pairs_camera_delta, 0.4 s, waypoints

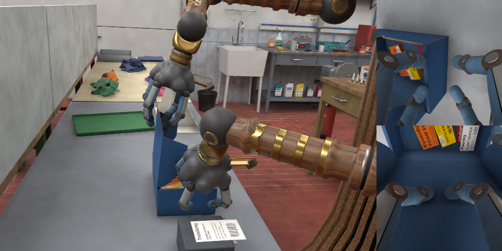R -89 -14 1005, -35 90 27, -55 3 -83, 33, tips 0 -27 179, 27 0 179, 0 26 179, -26 0 178. L 30 183 926, -12 64 76, 77 55 -34, 64, tips 0 42 179, 42 0 179, 1 -42 179, -41 0 179. Base. Camera 558, 6 -94 -33

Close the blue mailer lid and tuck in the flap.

R: position x=-44 y=-1 z=-7 rotation rx=-2.4 ry=-5.4 rz=+15.3 grip=-1 thumb thumb_x=+0 thumb_y=+1 thumb_z=+0 index index_x=-2 index_y=+1 index_z=-1 middle middle_x=+0 middle_y=+0 middle_z=+0 ring ring_x=+0 ring_y=+0 ring_z=+1 | L: position x=+0 y=+7 z=+3 rotation rx=-1.1 ry=-0.1 rz=-0.3 grip=-1 thumb thumb_x=+0 thumb_y=+0 thumb_z=+0 index index_x=-2 index_y=+3 index_z=+0 middle middle_x=-4 middle_y=+2 middle_z=+0 ring ring_x=+0 ring_y=+0 ring_z=+0 | base forward=+0 left=+0 turn_left=+0.0
